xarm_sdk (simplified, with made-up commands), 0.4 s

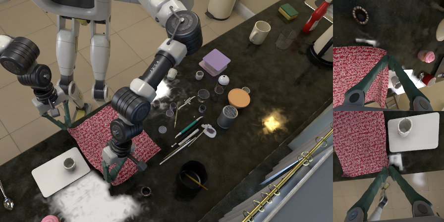R 574 108 79, 15 24 -96, 72 -70 -6, 1. L 750 307 77, 32 -19 -93, 65 -67 36, 1. Camera 1054 414 1065, -52 6 -85, -8 99 12
right.set_servo_cartesian([573.6, 108.1, 79.1, -176.3, -16.1, 44.7])
right.set_gripper_position(10)
left.set_servo_cartesian([749.9, 306.8, 77.5, 158.8, -5.4, 46.5])
left.set_gripper_position(8)

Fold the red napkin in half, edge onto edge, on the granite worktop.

right.set_servo_cartesian([534.9, 144.3, 124.3, -174.6, -20.2, 44.2])
right.set_gripper_position(1)
left.set_servo_cartesian([709.0, 346.5, 122.5, 165.8, -2.9, 45.9])
left.set_gripper_position(1)
